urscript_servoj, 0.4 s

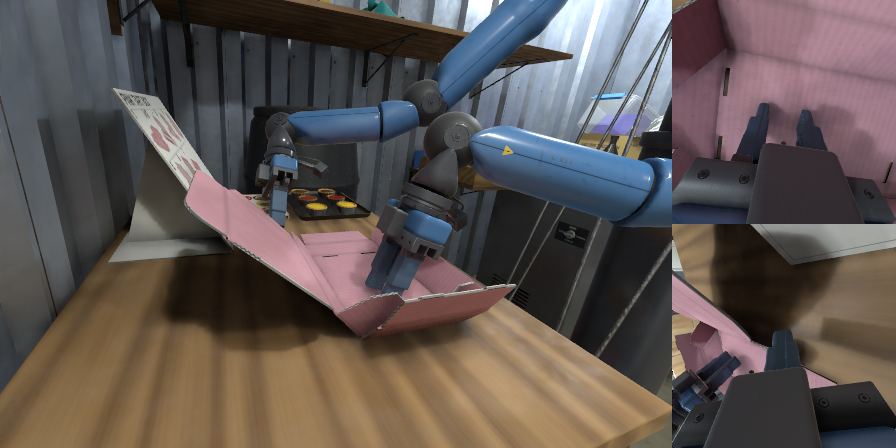R joints 8 35 47 43 -87 -25, 635 -143 869, 6 68 -73, 24 -72 -65, 0. L joints -27 3 98 -12 -85 35, 486 62 839, 34 7 -94, 15 -99 -1, 34. Torso joints 719. Base. Camera 645 437 1068, -20 -92 -32, -98 19 7
servoj([0.1461, 0.6189, 0.8205, 0.7544, -1.5159, -0.4383]) # right
rq_move(255) # right
servoj([-0.4688, 0.0472, 1.7173, -0.2147, -1.4829, 0.6075]) # left
rq_move(162) # left
set_torso([0.719])
set_base([0.000, 0.000, 0.0000])

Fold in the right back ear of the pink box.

servoj([0.1399, 0.4917, 0.9942, 0.7572, -1.5610, -0.4089]) # right
rq_move(251) # right
servoj([-0.4725, 0.0545, 1.6682, -0.2225, -1.4636, 0.6119]) # left
rq_move(160) # left
set_torso([0.717])
set_base([0.000, 0.000, 0.0001])
